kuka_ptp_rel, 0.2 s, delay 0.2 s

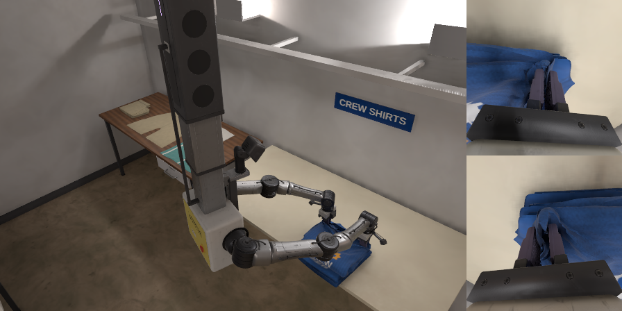R joints 77 20 -80 35 79 -79 -94, 728 -280 93, 8 2 -100, -94 -32 -8, 17. L joints 82 -9 -97 34 86 -78 -33, 665 -54 94, 8 2 -100, 97 21 8, 7. Torso joints 323. Base. Camera -387 -1112 1529, 35 75 -55, 88 -46 -7

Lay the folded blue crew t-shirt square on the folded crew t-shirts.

R: PTP_REL {A1 0.04, A2 -0.92, A3 0.38, A4 -1.71, A5 -0.23, A6 1.44, A7 -0.75}
R: GRIP(43.8)
L: PTP_REL {A1 0.02, A2 0.11, A3 -0.28, A4 -0.21, A5 -0.89, A6 1.11, A7 0.02}
L: GRIP(43.2)
